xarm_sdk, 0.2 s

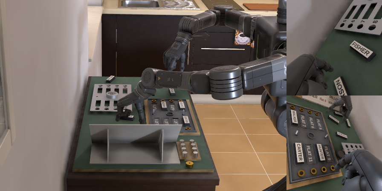R 391 -209 130, 1 0 -100, 66 75 0, 50, tips 15 2 124, 15 91 125, 6 44 74, -10 40 65, -22 40 58. L 591 122 52, 0 0 -100, -88 48 0, 63, tips 15 6 124, 15 -100 126, 6 -44 74, -10 -40 66, -22 -39 59. Base. Camera 607 1761 804, -4 -93 -37, -100 3 3
right.set_servo_cartesian([391.2, -208.6, 130.2, 179.8, 0.2, 138.9])
right.set_gripper_position(441)
right.move_thumb(14.8, 2.3, 124.4)
right.move_index(15.0, 90.8, 125.4)
right.move_middle(6.3, 43.5, 73.9)
right.move_ring(-9.9, 40.4, 65.2)
right.move_little(-21.8, 39.6, 58.0)
left.set_servo_cartesian([591.4, 121.8, 52.0, 180.0, 0.0, -118.9])
left.set_gripper_position(555)
left.move_thumb(15.4, 6.0, 124.3)
left.move_index(15.2, -99.6, 125.6)
left.move_middle(6.4, -43.6, 74.3)
left.move_ring(-9.7, -40.4, 66.2)
left.move_little(-21.7, -39.4, 59.4)
base.move(0.0, 0.0, 0.0)

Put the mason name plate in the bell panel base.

right.set_servo_cartesian([403.1, -274.5, 140.9, 180.2, -0.2, 121.4])
right.set_gripper_position(442)
right.move_thumb(14.8, 2.9, 124.4)
right.move_index(15.0, 90.7, 125.4)
right.move_middle(5.7, 43.1, 74.3)
right.move_ring(-9.9, 40.2, 66.3)
right.move_little(-21.7, 39.6, 59.3)
left.set_servo_cartesian([591.5, 122.0, 50.0, 180.0, -0.1, -118.9])
left.set_gripper_position(553)
left.move_thumb(15.4, 5.9, 124.3)
left.move_middle(6.4, -43.7, 74.0)
left.move_ring(-9.7, -40.4, 66.3)
left.move_little(-21.5, -39.1, 59.0)
base.move(0.1, 0.0, 0.0)
